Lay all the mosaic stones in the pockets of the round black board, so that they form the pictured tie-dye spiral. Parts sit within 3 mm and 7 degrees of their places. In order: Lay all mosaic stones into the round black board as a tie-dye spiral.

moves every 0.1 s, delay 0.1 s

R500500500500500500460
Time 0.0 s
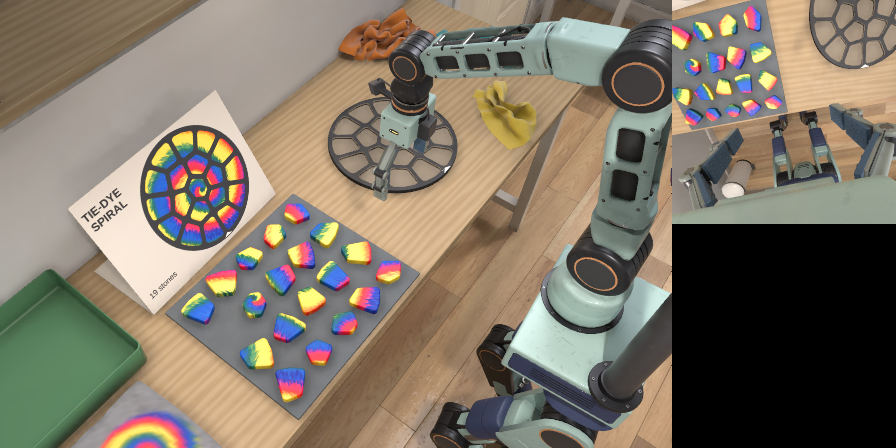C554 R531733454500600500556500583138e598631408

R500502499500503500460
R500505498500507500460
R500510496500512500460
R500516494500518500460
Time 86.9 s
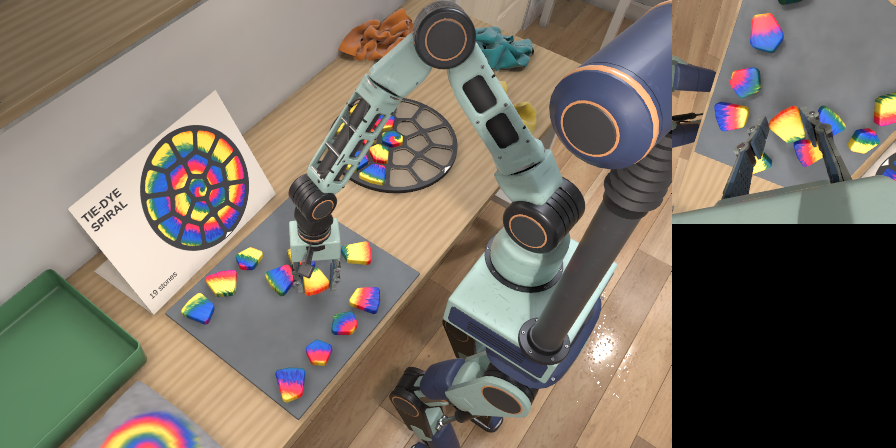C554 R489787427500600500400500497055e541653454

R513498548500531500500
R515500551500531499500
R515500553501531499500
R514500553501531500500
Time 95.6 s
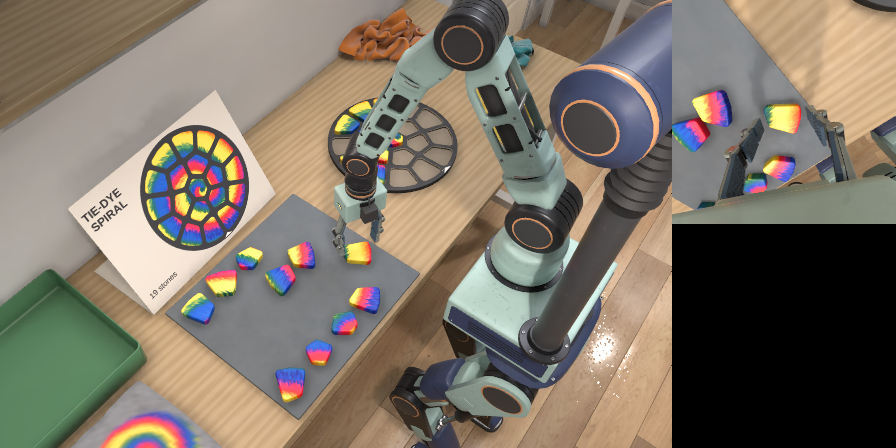C554 R511792455500600500589500545076e549643443

hold
hold
R500506499500499500500
R501511499
R500512499501499500500
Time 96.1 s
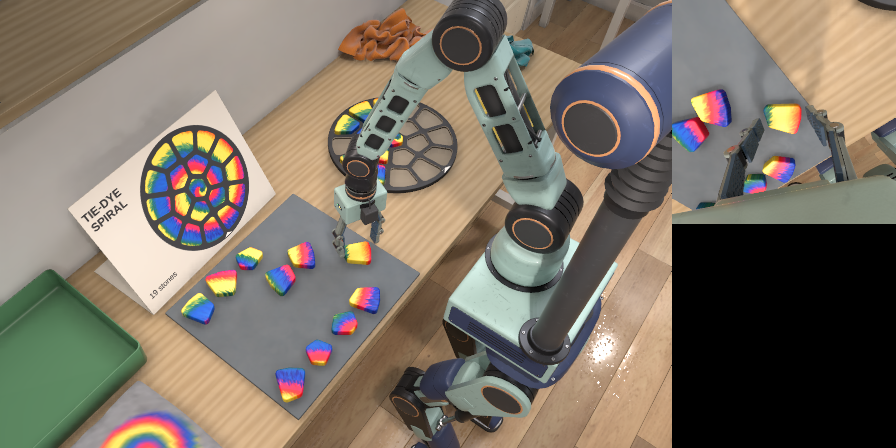C554 R511793454500600499589500546075e548644444

R500509499
R500505500500500500500
R501503501
R500501500
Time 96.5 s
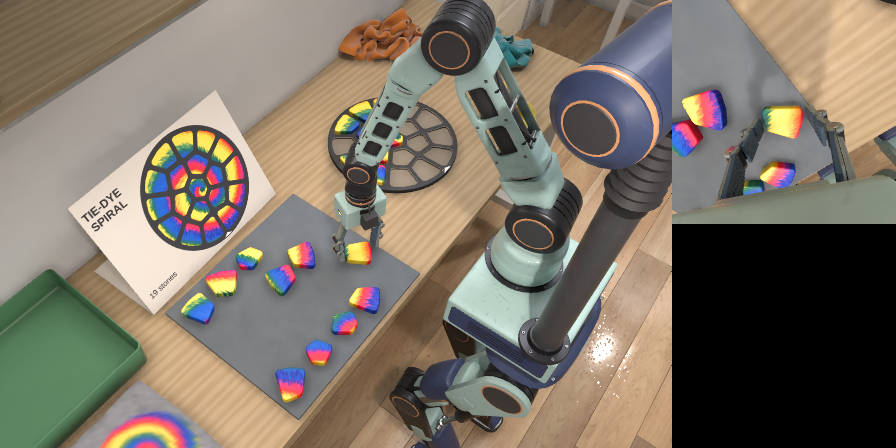C554 R511797454500600500589500546076e544646444

hold
R500500500500500500487
hold
hold
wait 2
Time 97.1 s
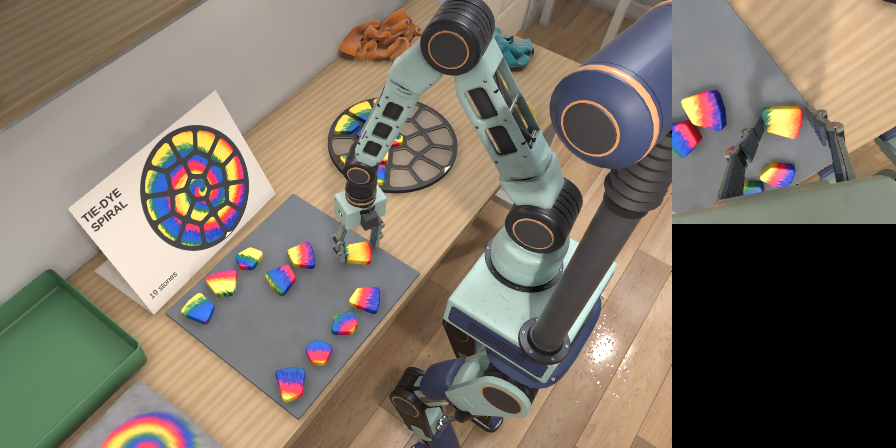C554 R511797454500600500589500546075e544646445

hold
hold
hold
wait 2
R500493500
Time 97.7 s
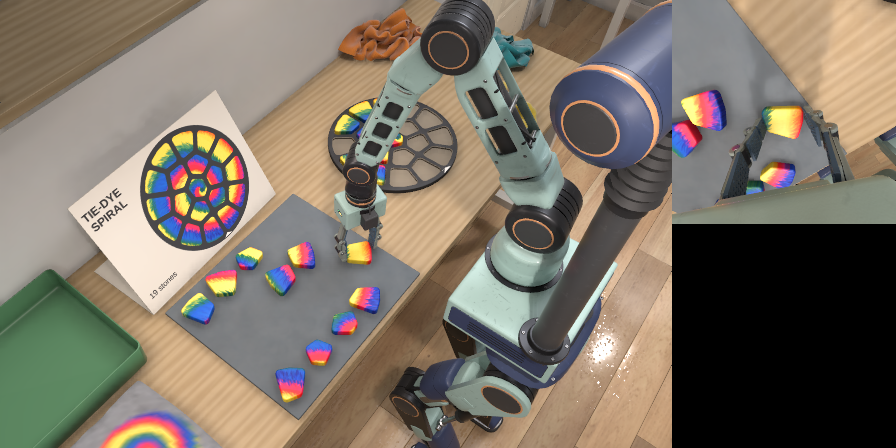C554 R511797454500600500589500546065e544646445

R500486500
R501482502500499500500
R501483505500497500500
R504485513500494500500
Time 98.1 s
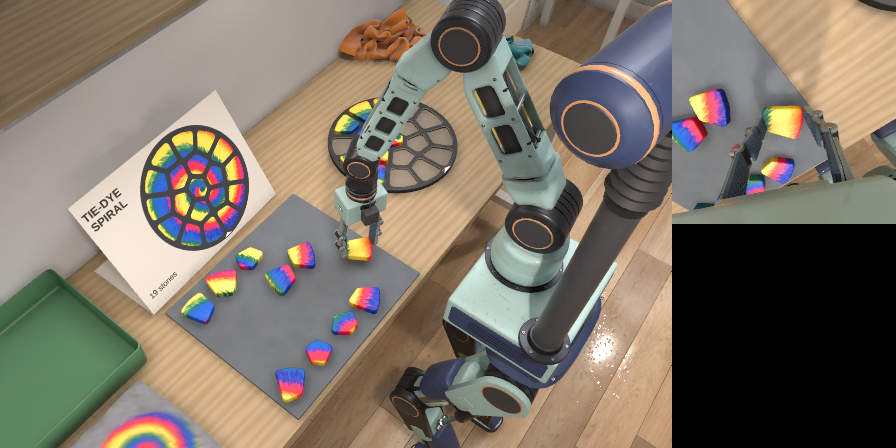C554 R512793454500600500589500546065e549643443

R506488522500492500500
R509492532499490500500
R511494540500489500500
R513497544500489500500
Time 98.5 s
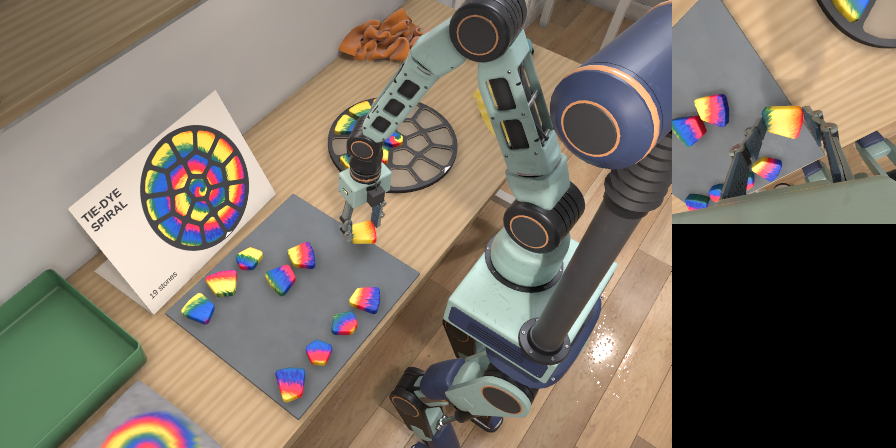C554 R514786464500600500582500557065e555641447

R514499547501488500500
R514501549501488500500
R515501549500488500500
R515500550500488500500
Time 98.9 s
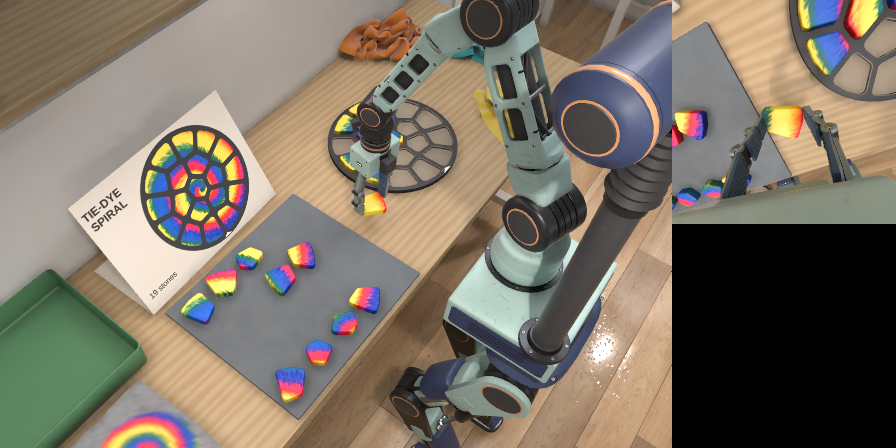C554 R520786484500600500571500570065e561643457

R514500549501489500500
R514500548501489500500
R514500549501488500500
R514500550501488500500
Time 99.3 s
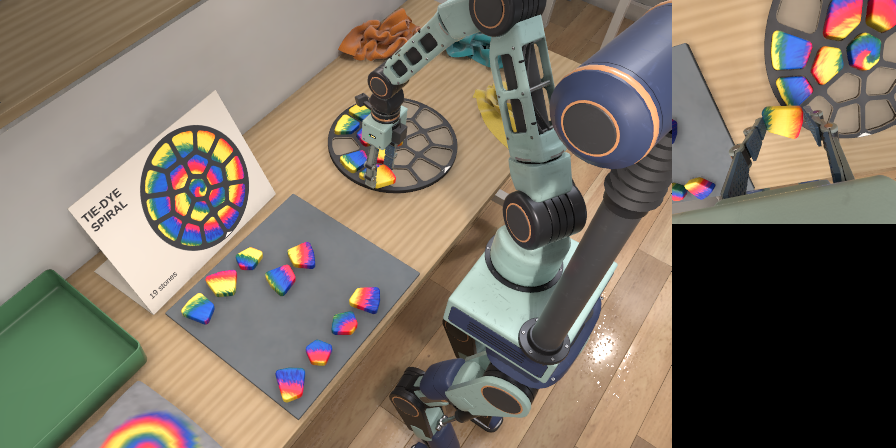C554 R527786506500600499558501582065e567648469

R514500550501488500500
R514500549501489500500
R514501549501489500500
R514501549501488500500
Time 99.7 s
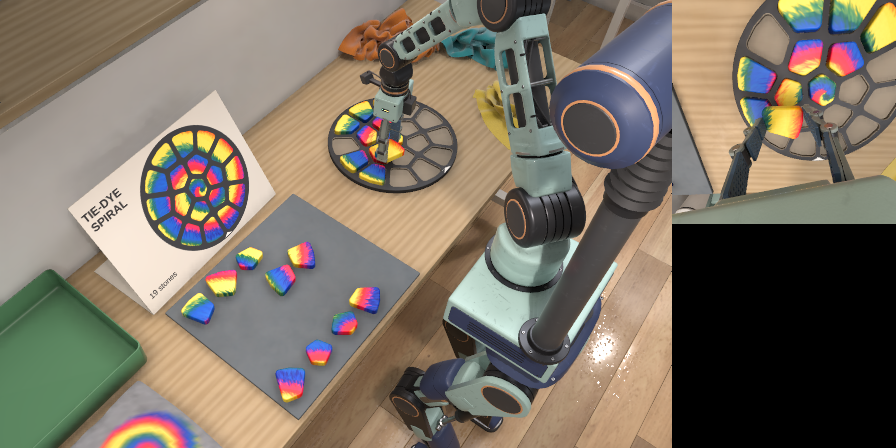C554 R533786527500600499542501591065e573655479

R514500549501488500500e515523524
R514500550501488500500e514525523
R514501549501489501500
R512502546501489501500
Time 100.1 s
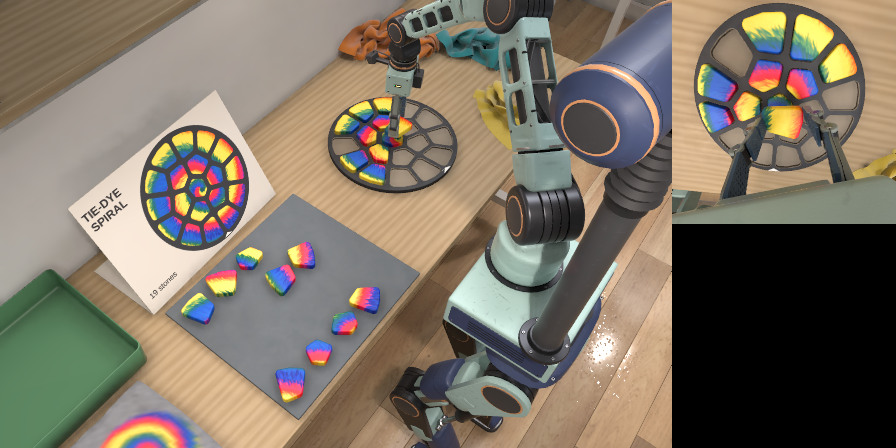C554 R539786546500600499527501596065e579666490

R511502542501488500500
R510504536501488500500
R509507529501490500500
R506507521501492500500
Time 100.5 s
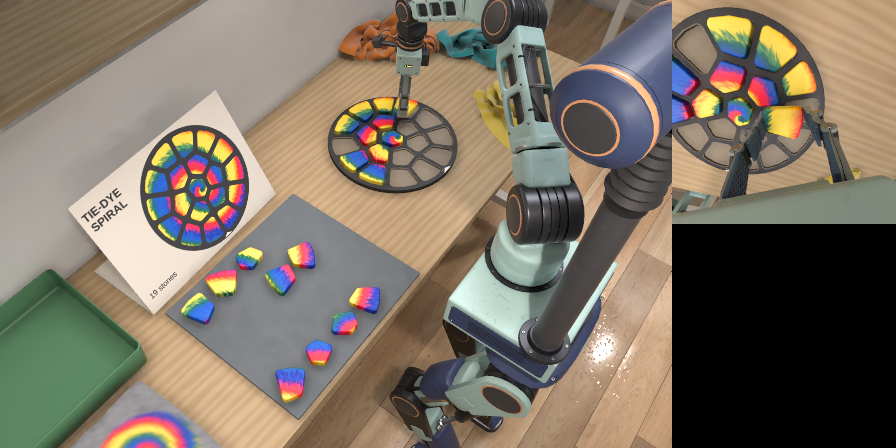C554 R545787567500600499508501600065e581679498

R503506515501494500500
R501504508501496500500
R501503504
R500501502501499500500
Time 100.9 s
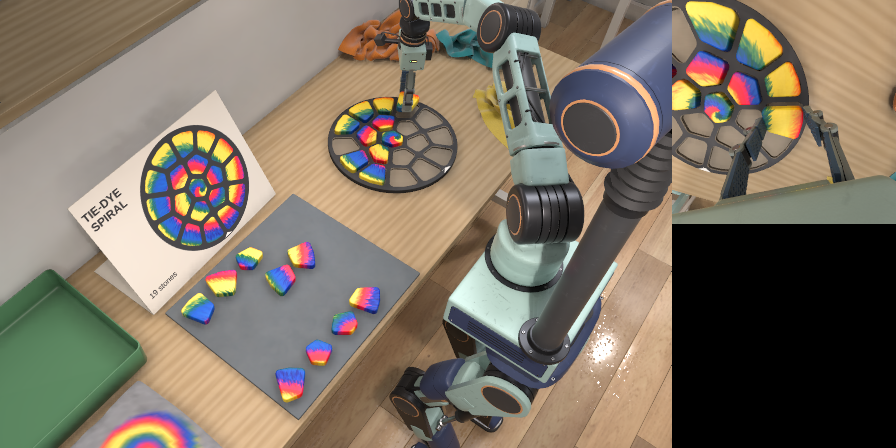C554 R547790574500600499498501600065e581686501

hold
hold
hold
hold
R501505499
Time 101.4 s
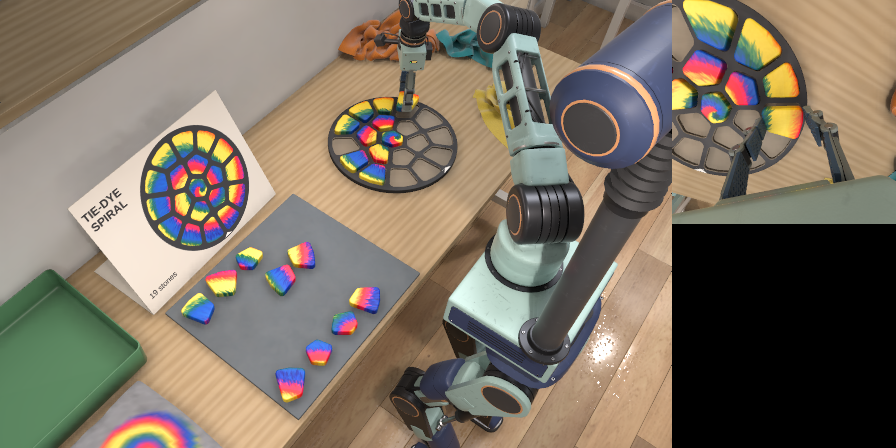C554 R547790575500600500497500600065e581686501

R502510498
R502511498
R501509499
R500507500
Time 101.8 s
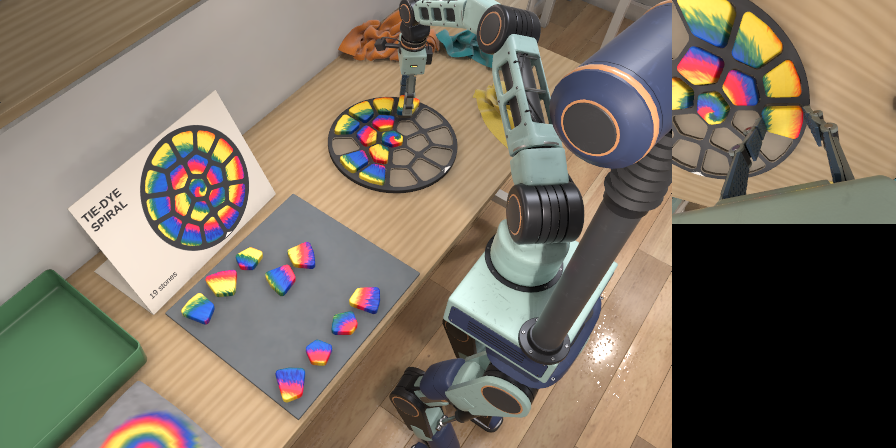C554 R547793574500600500497500600065e582687502

R499506500
R500503501
R500502500
R500501500
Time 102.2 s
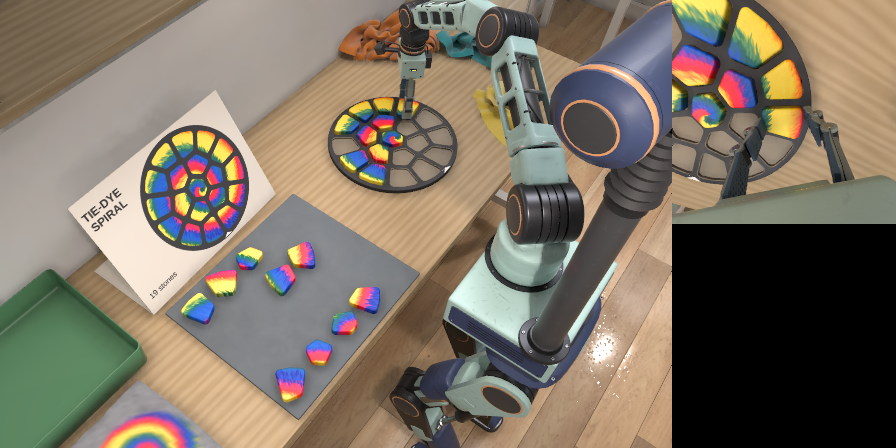C554 R547796574500600500497500600065e581689502

R500501500500500500510
R500500500500500500507
hold
hold
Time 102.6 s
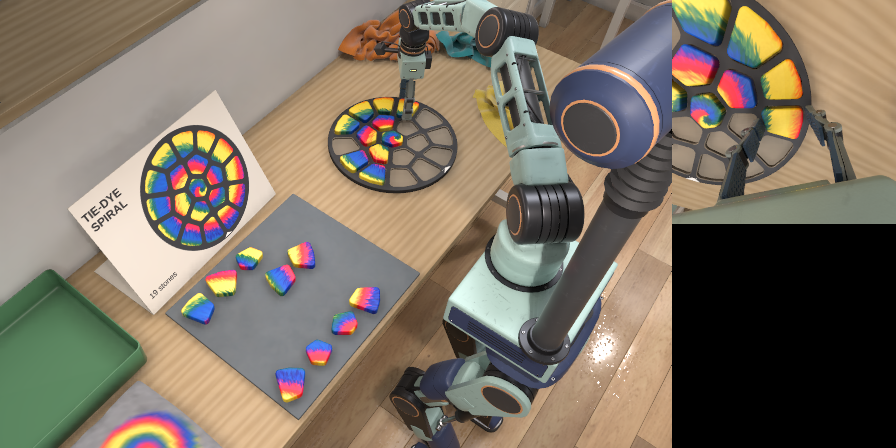C554 R547796574500600500497500600073e581689503

hold
hold
R500494500
R500488500
R499483498500498500500
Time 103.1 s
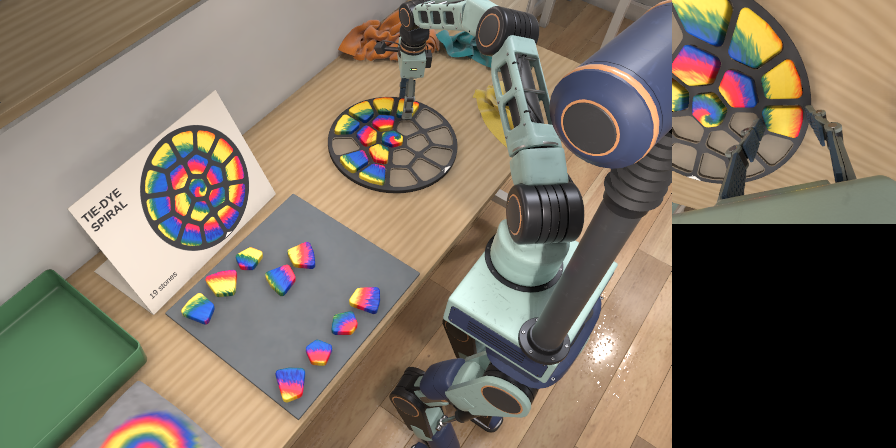C554 R547796574500600500497500600073e581688502

R496483495500496500496
R490486489500492500500
R484489481499487500500
R478491472499484500500
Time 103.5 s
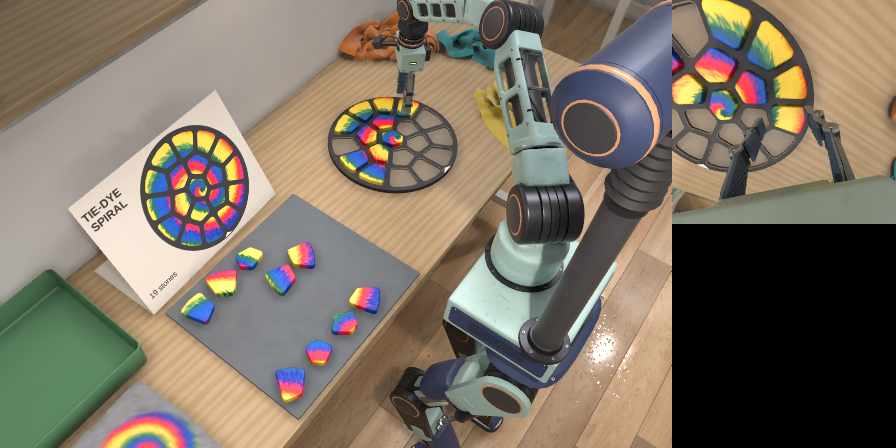C554 R544788571500600500488500599069e582683500

R473493466500483500500
R469496461500482500500
R468499458499482500500
R466500457499482500500e491486490
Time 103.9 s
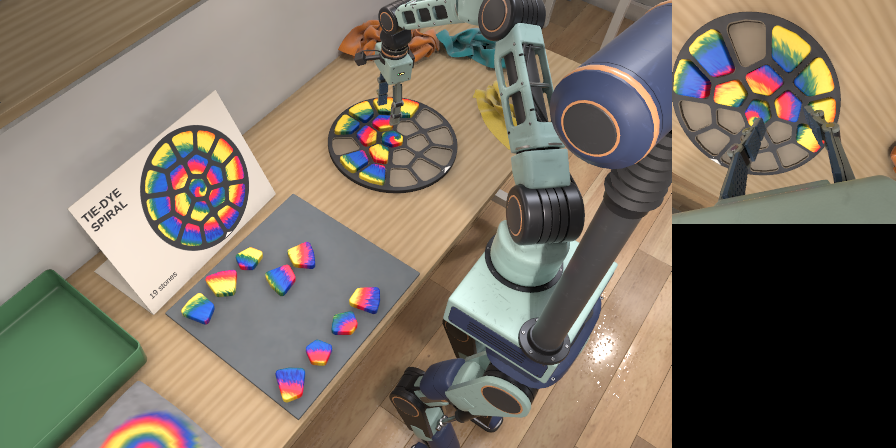C554 R532786555500600500462500593069e579674495

R466500457500482500500e490488490
R466500457500482500500
R467499457499482500500
R466499458499482500500
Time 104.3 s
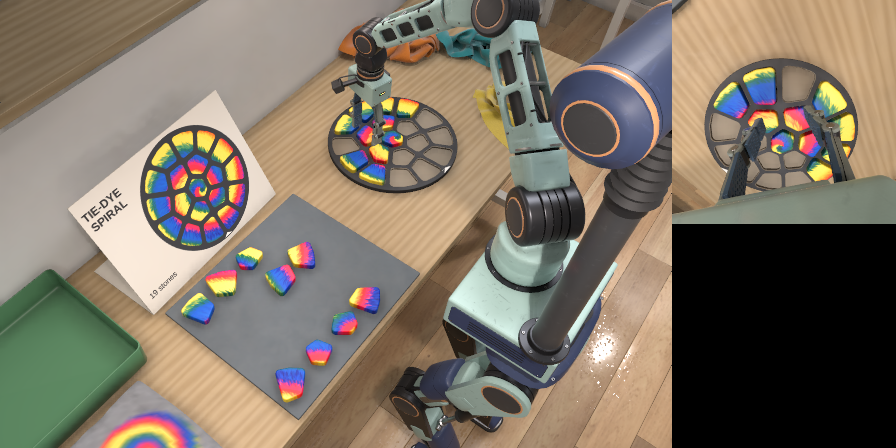C554 R517786537500600501438499579069e574668490

R466500457499482500500
R466500456499482500500
R466500457500482500500
R466500457500482501500
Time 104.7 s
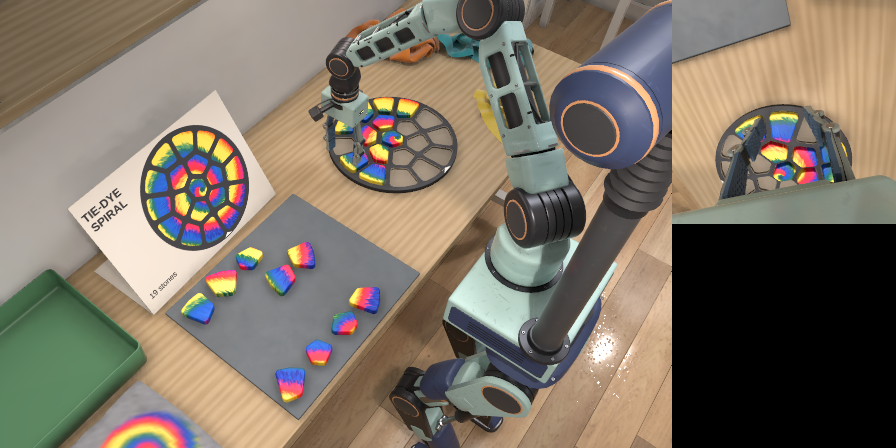C554 R504786520500600500421500562069e566665486

R465500456499482500500
R466500457499482500500
R466500457499482500500e480505494
R466500457500482500500
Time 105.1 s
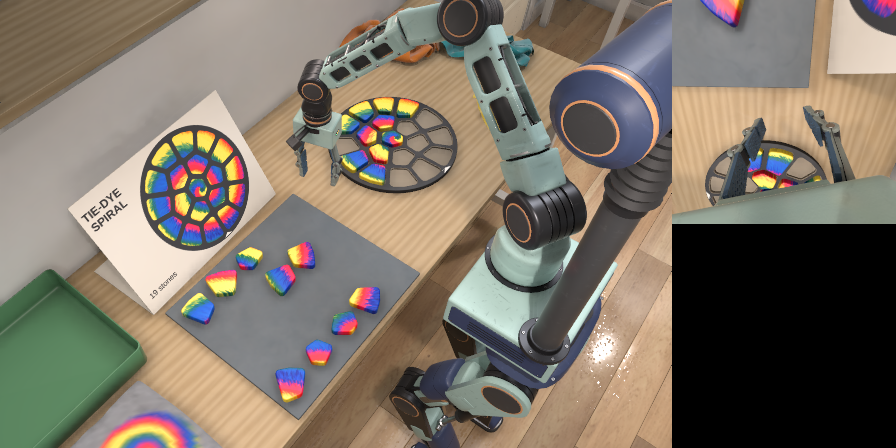C554 R489786502500600500408500538069e557665481

R465500457500482501500
R466500456500482501500
R467500457500482500500
R466500458500482500500
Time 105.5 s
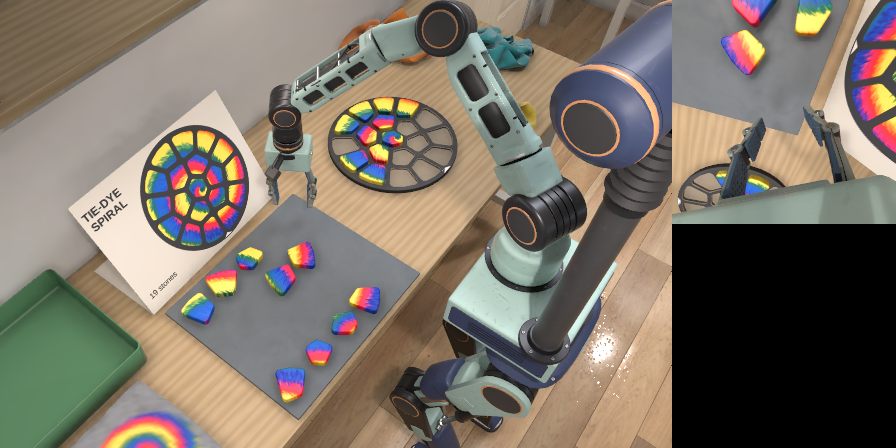C554 R472786480500600500400500508069e547667477

R467501457499482500500
R468502460499482501500
R471504463500482501500
R475506468500483501500
